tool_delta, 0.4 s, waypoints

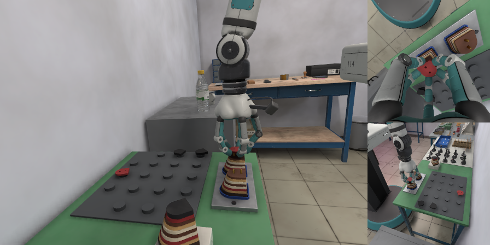R 122 227 541, 0 100 0, -98 0 20, 35, tips 0 -26 147, 24 -8 146, 15 20 146, -15 21 146, -25 -8 146. Base. Camera 303, -2 26 97, 100 9 0

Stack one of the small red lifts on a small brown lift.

R500500509500500500485t500507497i493501497m497496498r504493497l508501497
